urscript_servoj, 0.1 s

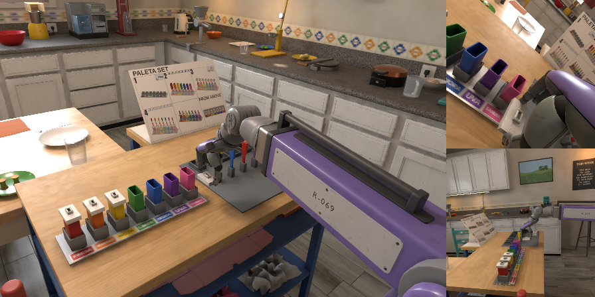R joints 8 94 19 7 -58 -11, 654 -48 109, 0 0 -100, 100 2 0, 27, tips 15 13 122, 15 78 123, 7 32 71, -8 28 64, -17 31 56. Torso joints 636. Base. Camera 39 409 589, 68 -57 -46, -62 -78 4
servoj([0.1347, 1.6381, 0.019, 0.1137, -1.0045, -0.1854])
rq_move(182)
set_thumb([0.015, 0.013, 0.122])
set_index([0.015, 0.078, 0.123])
set_middle([0.007, 0.032, 0.071])
set_ring([-0.008, 0.028, 0.064])
set_little([-0.017, 0.031, 0.056])
set_torso([0.636])
set_base([0.000, 0.000, 0.0000])

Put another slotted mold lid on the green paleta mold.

servoj([0.0272, 1.6599, 0.035, 0.0443, -1.0195, -0.0571])
rq_move(224)
set_thumb([0.017, 0.035, 0.117])
set_index([0.018, 0.053, 0.119])
set_middle([0.007, 0.033, 0.071])
set_ring([-0.009, 0.028, 0.063])
set_little([-0.016, 0.031, 0.057])
